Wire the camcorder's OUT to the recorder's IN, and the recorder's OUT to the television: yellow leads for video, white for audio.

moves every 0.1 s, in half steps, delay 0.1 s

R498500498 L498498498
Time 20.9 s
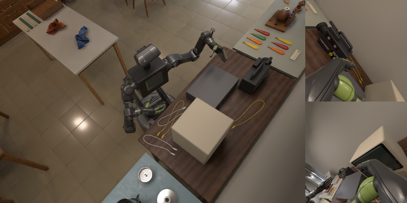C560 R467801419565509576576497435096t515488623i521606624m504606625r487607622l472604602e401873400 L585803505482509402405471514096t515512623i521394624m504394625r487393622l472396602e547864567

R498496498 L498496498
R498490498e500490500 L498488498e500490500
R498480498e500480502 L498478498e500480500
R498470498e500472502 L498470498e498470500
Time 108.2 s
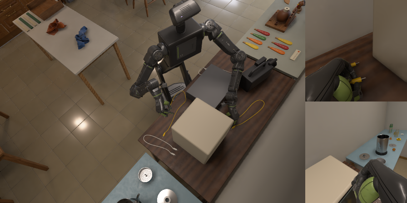C560 R491786387567571478469500405000t521544581i517547624m506544574r490540566l478539560e426812449 L597875399465590475442500581002t518467607i518443609m507456574r490460566l479461560e620802499

Lt502480487i504519486m500500497r500500497l501500497
Lt504474481i506525479
Lt503476483i505523482m500500497r500500497l501499497
Lt503478486i505521485m500500497r500500497
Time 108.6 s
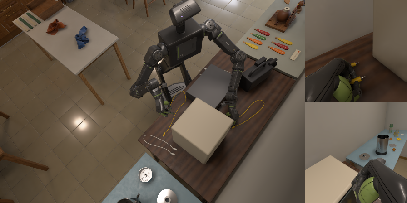C560 R491786387567571478469500405000t521544581i517547624m506544574r490540566l478539560e426812449 L597875399465590475442500581000t518464606i519444607m507456571r490460563l479461557e620802499

Lt502483490i504518489m500500497r500500497l500500498
Lt501487492i503515491m500500497r500500497l500500498
Lt501488493i503514492m500500497l500500498
Lm500500497r500499497l500499498
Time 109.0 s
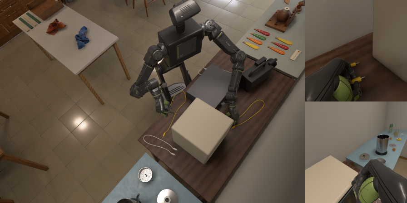C560 R491786387567571478469500405000t521544581i517547624m506544574r490540566l478539560e426812449 L597875399465590475442500581000t518465606i519444608m507456567r490460559l479460554e620802499

hold
L500498502m500500497r500499498l500499498
L500490502
L500480502
L502466502m500499499r499499499l500499499
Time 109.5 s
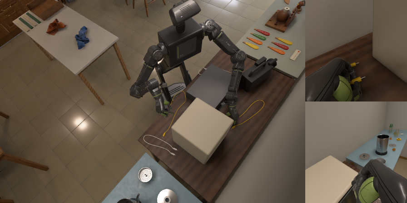C560 R491786387567571478469500405000t521544581i517547624m506544574r490540566l478539560e426812449 L597874399465590475442500581000t518465606i519444608m507456563r490459557l478459551e621801500

L499456504e518474501
L498440514500496502500
L493424523499494504500
L486414536497492504500t501486492i503515491r500499500
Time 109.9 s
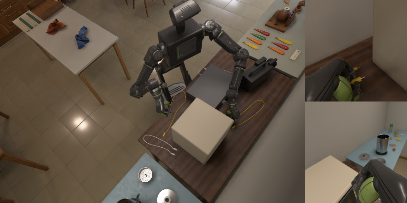C560 R491786387567571478469500405000t521544581i517547624m506544574r490540566l478539560e426812449 L596863401465590474440500580000t518465606i519444608m507455562r490458556l478458551e626796502

L480408550495488505500t502483490i504517488e537474538
L478408564495482507500t502480488i504519486e534476541
L477416573495476507500t503478485i505522483e528484541
L473430583493468507500t504475483i506524481e521496537
